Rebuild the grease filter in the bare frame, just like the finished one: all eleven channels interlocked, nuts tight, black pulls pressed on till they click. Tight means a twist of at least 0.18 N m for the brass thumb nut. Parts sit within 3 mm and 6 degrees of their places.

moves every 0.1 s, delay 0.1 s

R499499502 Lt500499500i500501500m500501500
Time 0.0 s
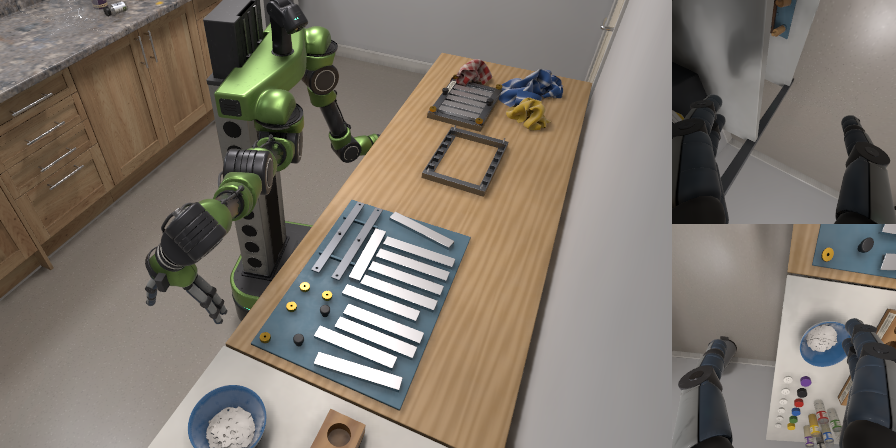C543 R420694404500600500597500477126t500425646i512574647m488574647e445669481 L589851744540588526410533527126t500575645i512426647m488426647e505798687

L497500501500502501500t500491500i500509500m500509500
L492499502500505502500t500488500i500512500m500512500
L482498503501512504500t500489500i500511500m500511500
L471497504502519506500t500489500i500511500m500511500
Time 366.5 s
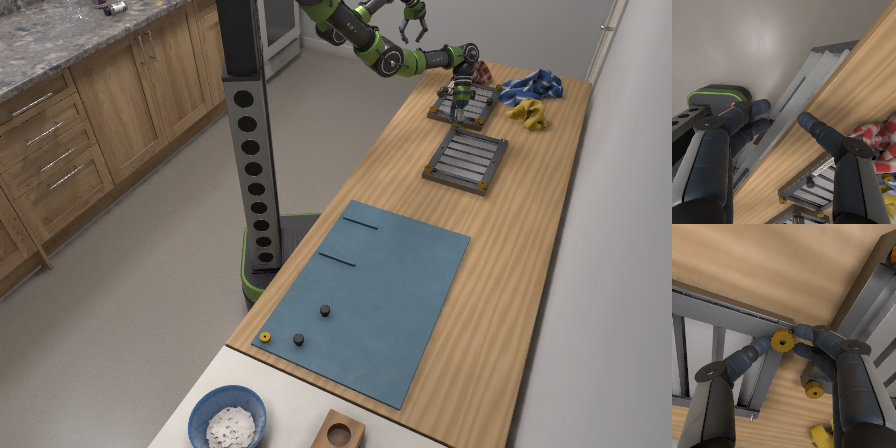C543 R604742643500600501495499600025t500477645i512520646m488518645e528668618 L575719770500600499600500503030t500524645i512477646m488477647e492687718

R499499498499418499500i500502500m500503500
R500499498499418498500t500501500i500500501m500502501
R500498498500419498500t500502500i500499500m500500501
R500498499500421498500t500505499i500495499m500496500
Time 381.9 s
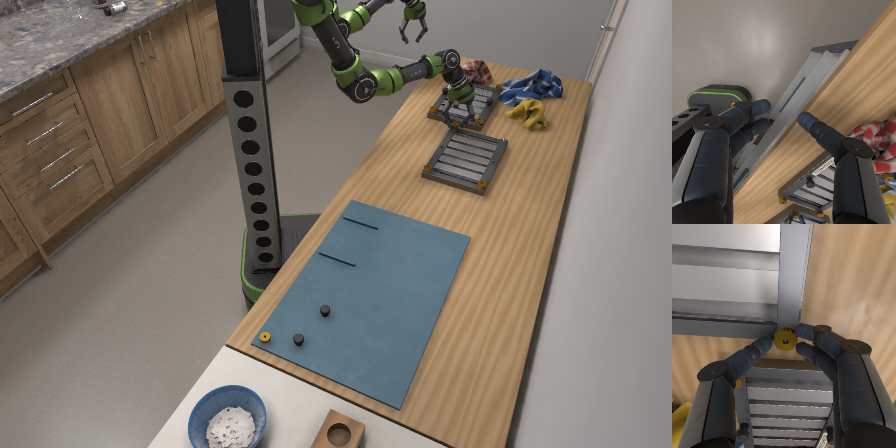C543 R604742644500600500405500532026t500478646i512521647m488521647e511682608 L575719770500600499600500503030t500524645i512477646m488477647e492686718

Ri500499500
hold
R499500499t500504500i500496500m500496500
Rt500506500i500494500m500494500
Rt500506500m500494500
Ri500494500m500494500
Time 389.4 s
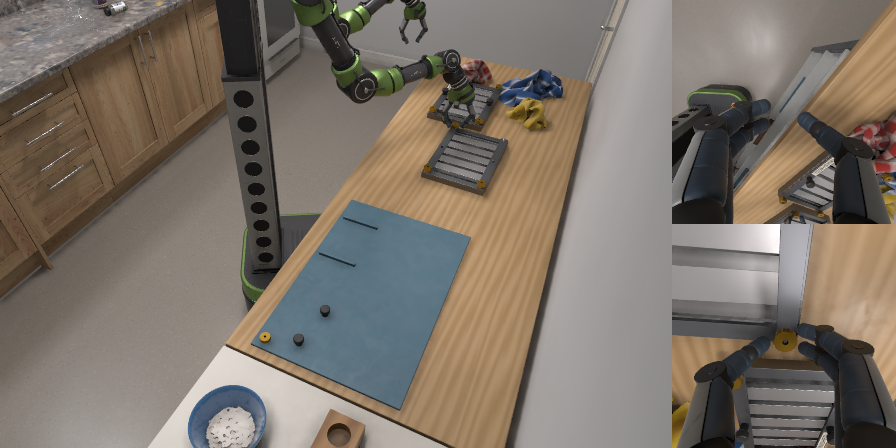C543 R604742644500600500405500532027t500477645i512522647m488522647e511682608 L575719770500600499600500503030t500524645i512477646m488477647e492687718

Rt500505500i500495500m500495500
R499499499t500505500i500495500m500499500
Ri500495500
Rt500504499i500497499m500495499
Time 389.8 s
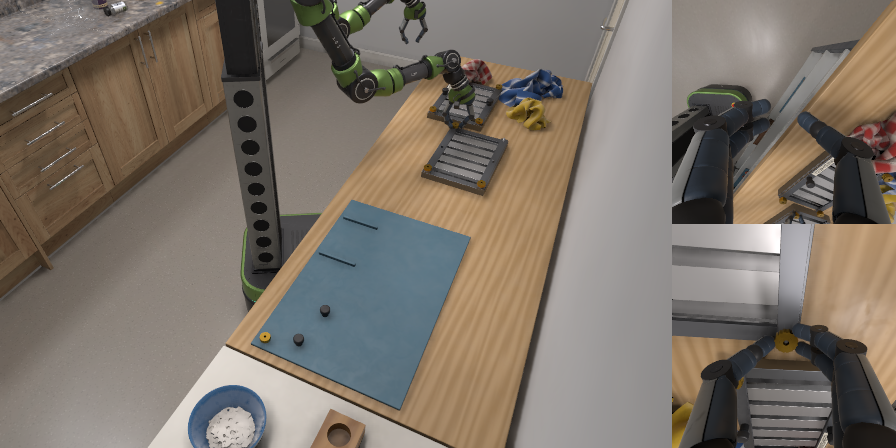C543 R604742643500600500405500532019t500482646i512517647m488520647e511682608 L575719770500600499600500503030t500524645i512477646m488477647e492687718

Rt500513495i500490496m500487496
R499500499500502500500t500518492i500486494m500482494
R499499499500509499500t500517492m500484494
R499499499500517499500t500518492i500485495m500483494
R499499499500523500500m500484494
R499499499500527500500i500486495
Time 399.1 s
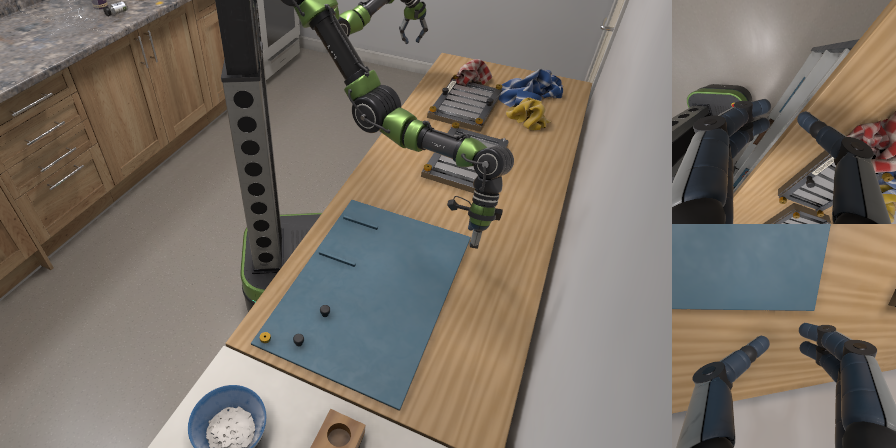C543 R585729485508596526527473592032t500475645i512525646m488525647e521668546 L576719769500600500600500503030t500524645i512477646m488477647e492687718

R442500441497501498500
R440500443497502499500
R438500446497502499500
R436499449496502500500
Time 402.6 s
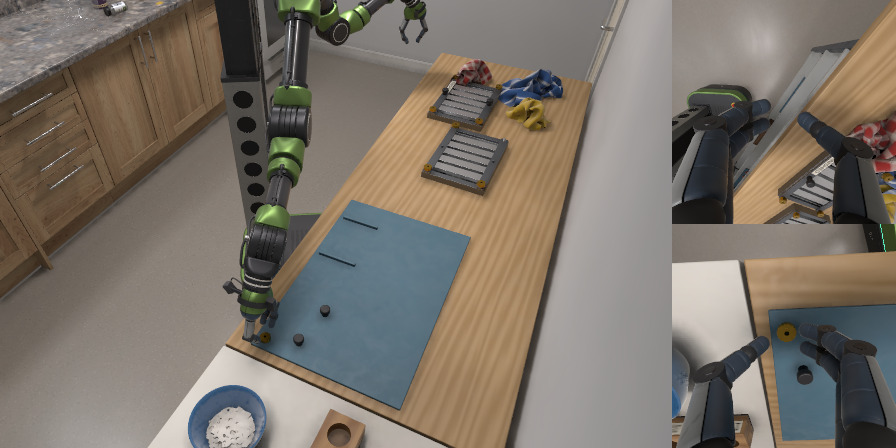C543 R452740422500600501539499592032t500475645i512525646m488525647e467666522 L576719769500600500600500503030t500524645i512477646m488477647e492686718

hold
R499501501
R500504501499500500500
R500509501
R501513501
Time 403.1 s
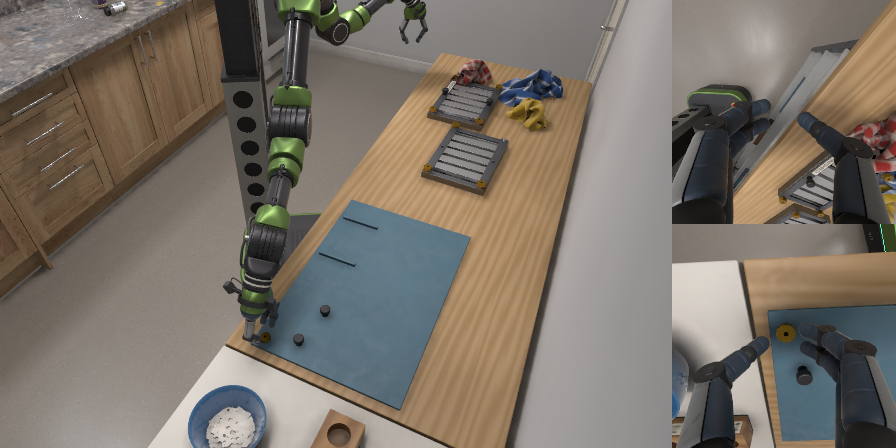C543 R452741422500600500539500592032t500475645i512525646m488525647e467666522 L576719769500600500600500503030t500524645i512477646m488477647e492686718

R501515501
R501514501
R500511501
R500508501
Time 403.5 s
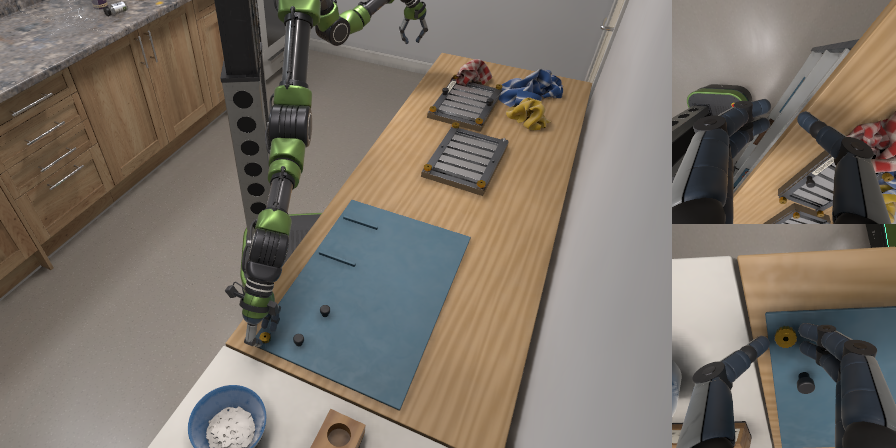C543 R452745422500600500539500592032t500475645i512525646m488525647e467665521 L576719769500600500600500503030t500524645i512477646m488477647e492686718

R499505501
hold
hold
Rt500503500i500496500m500495499
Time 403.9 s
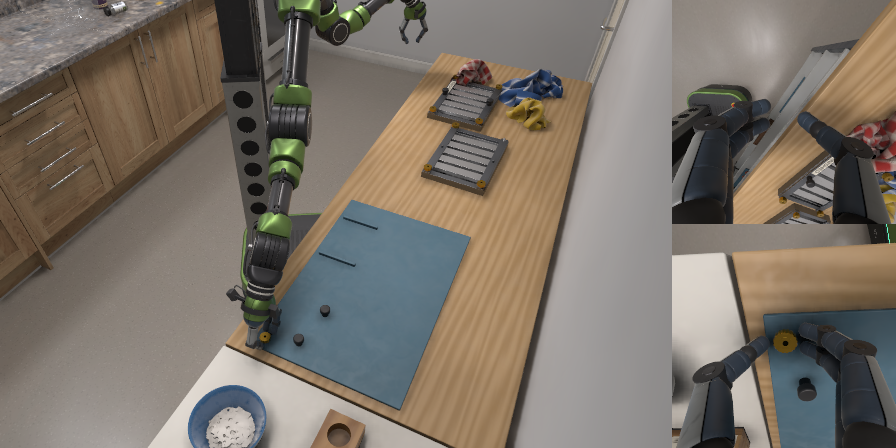C543 R453747422500600500539500592032t500475645i512525646m488525647e467664520 L576719769500600500600500503030t500524645i512477646m488477647e492686718

R499499501t500504500
Ri500496500m500495500
Rt500504500i500496500m500496500
Rt500504500i500496500m500496500
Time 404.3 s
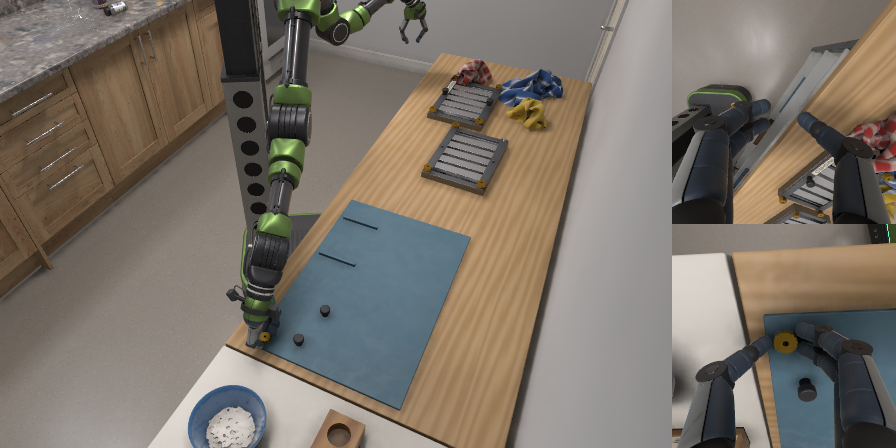C543 R453747422500600500539500592025t500478645i512521646m488521646e467664520 L576719769500600500600500503030t500524645i512477646m488477647e492686718

Rt500504500i500496500m500495500
Rt500499500i500496500
Rt500502499i500499499m500499499
Rt500507497i500495498m500496498
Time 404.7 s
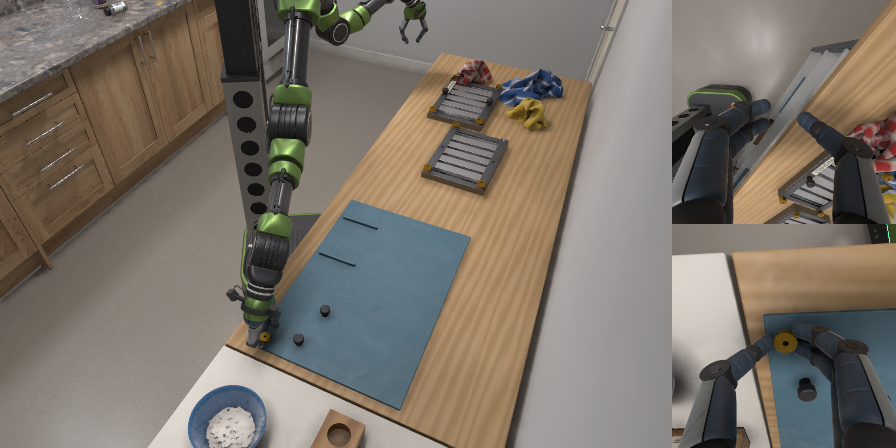C543 R453747422500600500539500592020t500480645i512518647m488517647e467664520 L576719769500600500600500503030t500524645i512477646m488477647e492686718

Rt500513495i500493497m500493497
Ri500492497m500491497
Ri500491497
Rt500510497
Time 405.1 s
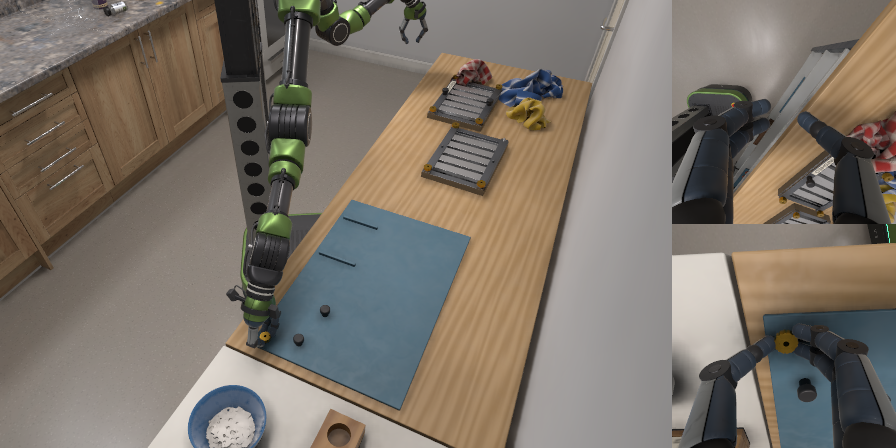C543 R453747422500600500539500592017t500483644i512517646m488517646e467664520 L576719769500600500600500503030t500524645i512477646m488477647e492686718

hold
hold
R499497501
R499494501
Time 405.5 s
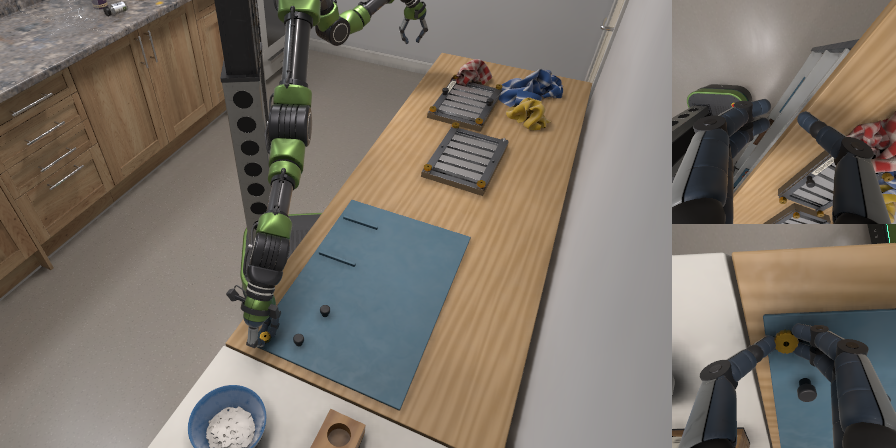C543 R453747422500600500539500592017t500483644i512517646m488517646e467664520 L576719769500600500600500503030t500524645i512477646m488477647e492686718

R500488502
R501482503
R508475508500498500500
R517469514500495500500
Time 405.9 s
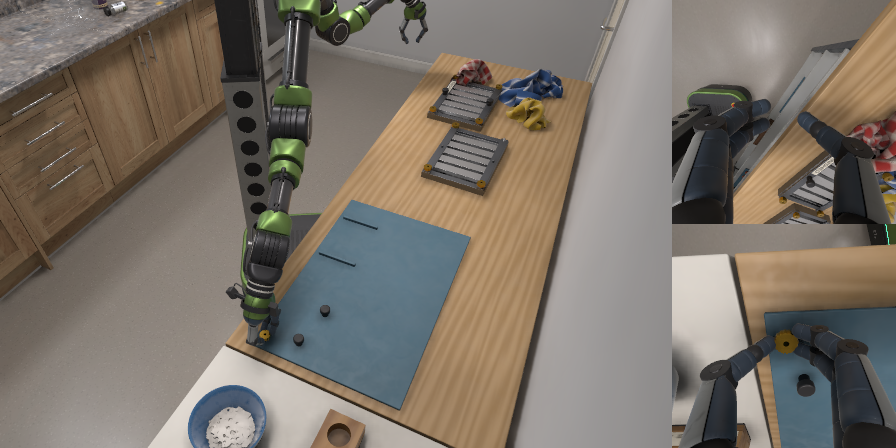C543 R453744422500600500539500592017t500483644i512517646m488517646e467667523 L576719769500600500600500503030t500524645i512477646m488477647e492686718

R530466524500492500500
R542467534500489500500
R552471542500486499500
R559476547500484499500
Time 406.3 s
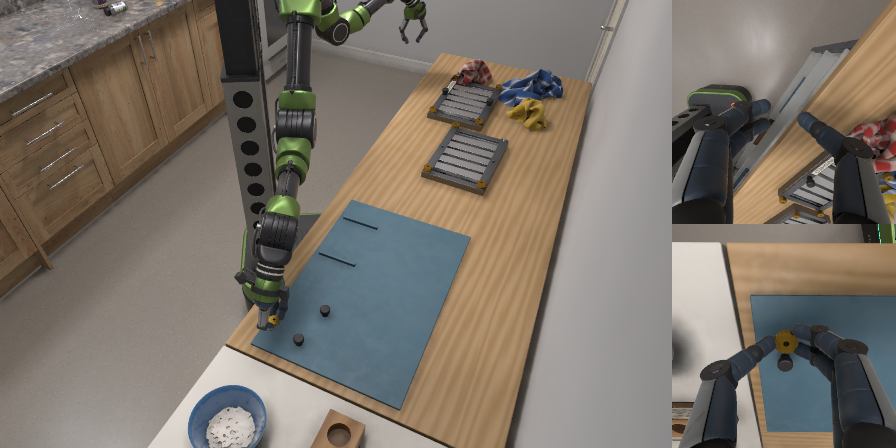C543 R462734429500600499532501595017t500483644i512517646m488517646e472676535 L575719769500600500600500503030t500524645i512477646m488477647e492686718

R562482549500484499500
R564487550500483500500
R565492551501483500500
R565496551501483500500
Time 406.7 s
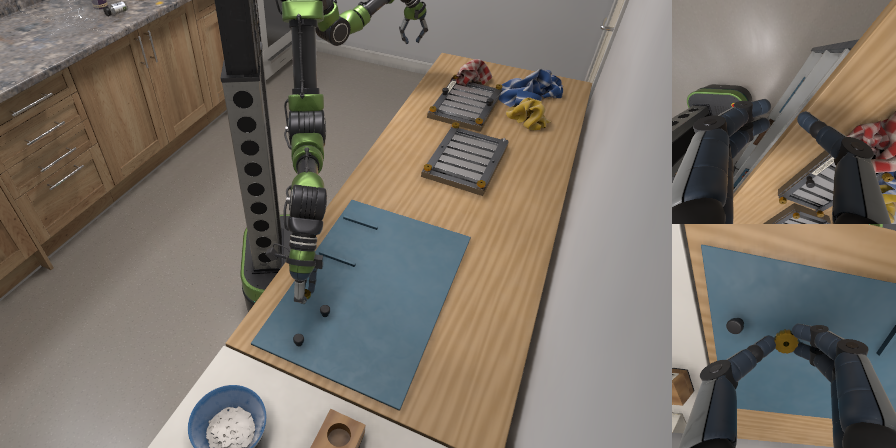C543 R479729442500600499517501599017t500483644i512517646m488517646e476683546 L576719769500600500600500503030t500524645i512477646m488477647e492686718

R566498551501483499500
R566499551501483499500
R566500551501483499500
R565500551500483500500
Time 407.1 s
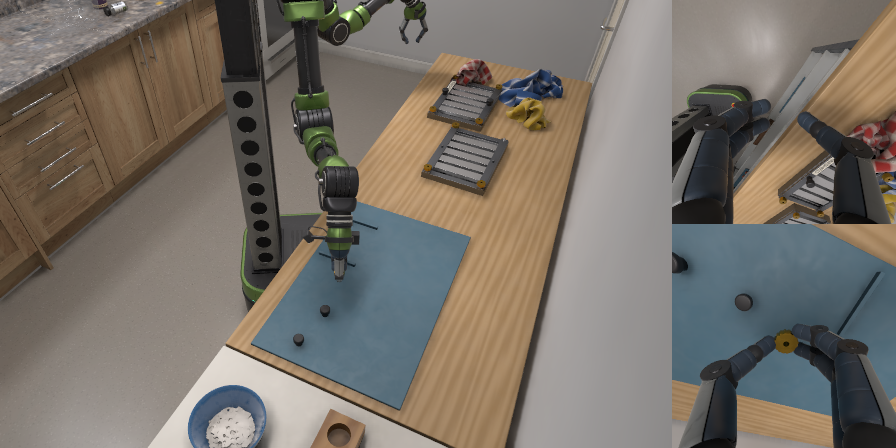C543 R500728458500600499499501600017t500483644i512517646m488517646e480688558 L576719769500600500600500503030t500524645i512477646m488477647e492686718

R565500551500483500500
R565499550500483500500
R565499550501483499500
R565499550501482499500
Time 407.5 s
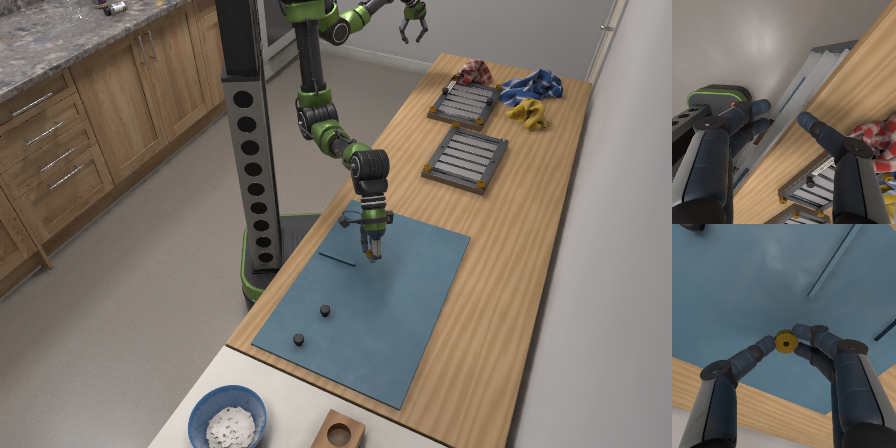C543 R520728473499600499481501598017t500483644i512517646m488517646e482690568 L576719769500600500600500503030t500524645i512477646m488477647e492686718

R565500551501483499500
R566500550501483499500
R566500551501483499500
R565500550500483500500
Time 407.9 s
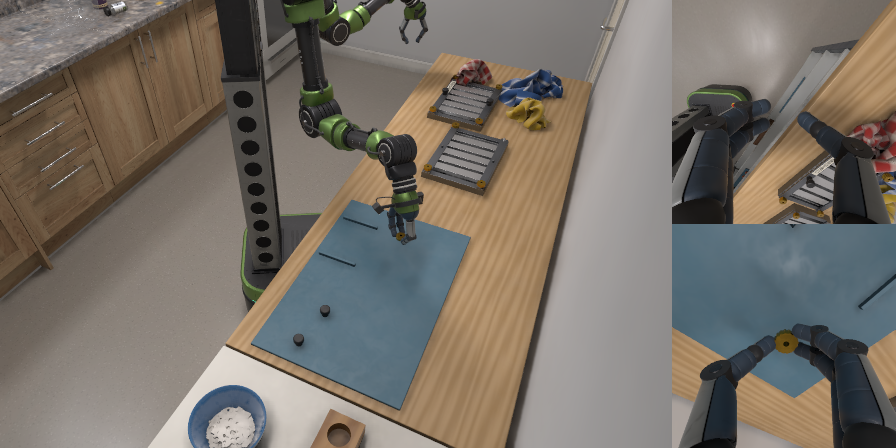C543 R541728489500600499463501593017t500483644i512517646m488517646e484691573 L576719769500600500600500503030t500524645i512477646m488477647e492686718

R565499550500483500500
R565499550500483499500
R566499550501483499500
R566499550501483499500
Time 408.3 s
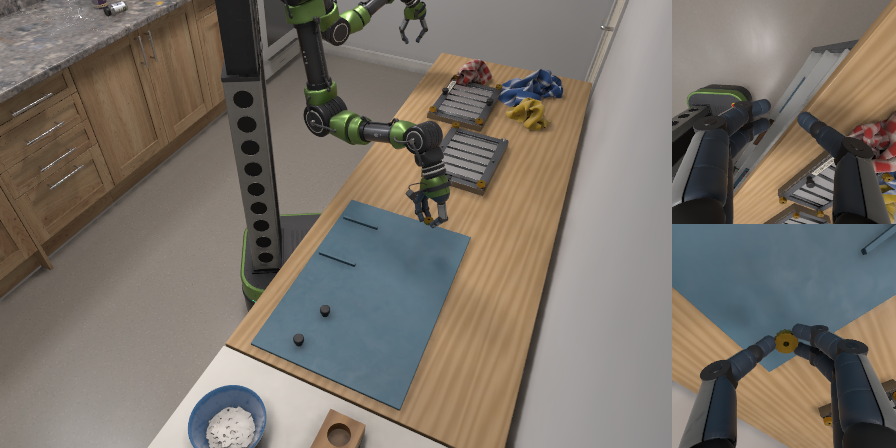C543 R561728504499600499447501585017t500483644i512517646m488517646e488691575 L576719769500600500600500503030t500524645i512477646m488477647e492686718

R566499550501483499500
R565499551500482499500
R565498551500482499500
R564497550500483500500
